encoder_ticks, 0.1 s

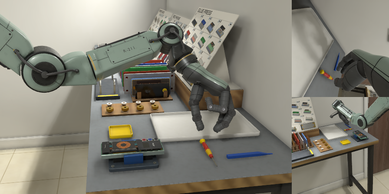R joints 10 38 68 -38 -82 13, 722 -261 76, -32 -38 -87, 80 -60 -3, 25, tips 20 34 148, 30 78 150, 8 79 150, -14 48 80. Torso joints 666. Base. Camera 201 -787 425, 49 80 -35, 85 -52 0
2167,2479,2817,1610,1113,2199,25,20,34,148,30,78,150,8,79,150,-14,48,80,666,0,0,2048

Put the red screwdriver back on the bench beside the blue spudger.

2214,2442,2923,1759,1122,2138,25,20,34,148,30,78,150,8,79,150,-14,48,79,666,0,0,2048
